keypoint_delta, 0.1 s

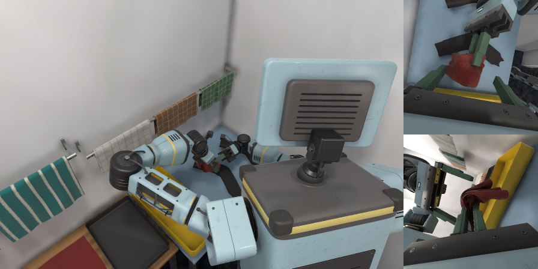R 75 932 768, -77 0 -63, -34 84 42, 12. L 47 904 743, 26 93 25, 70 0 -72, 107. Base. Camera 1099, 2 70 72, 100 -2 0

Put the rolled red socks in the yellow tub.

R500500500499504502502496498 L503517506501500501501500501 B500500500
